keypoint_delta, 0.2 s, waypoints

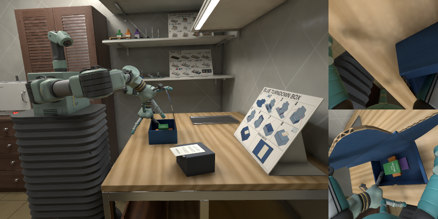R -24 187 996, 58 72 39, -59 70 -41, 142, tips 0 -110 126, 94 54 130, -94 55 129. L -136 358 1128, -14 99 0, 99 14 -5, 142, tips 0 110 126, 94 -55 130, -93 -54 130. Base. Camera 1218, -1 20 98, 100 4 0

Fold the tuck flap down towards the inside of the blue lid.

R522545503500508497492502498t500500501i501501499m499501499 L505509499482508500486488506t500497501i501500499m498499498 B500500500
